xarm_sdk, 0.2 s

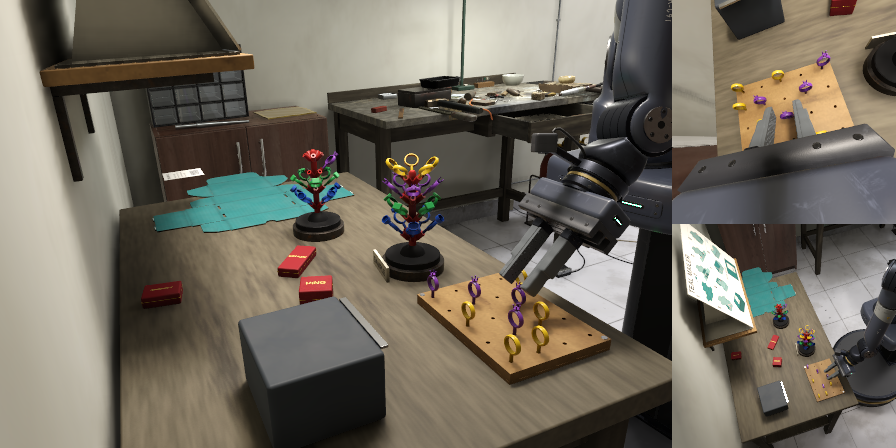R 486 163 859, 70 -6 -72, -9 -100 0, 27. Base. Camera 918 552 1151, -41 -84 -36, -89 46 -6
arm.set_servo_cartesian([486.3, 163.5, 858.9, -179.7, -44.4, -5.5])
arm.set_gripper_position(210)
base.move(0.0, 0.0, 0.0)

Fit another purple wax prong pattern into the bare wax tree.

arm.set_servo_cartesian([486.5, 163.4, 848.3, -179.7, -44.3, -5.6])
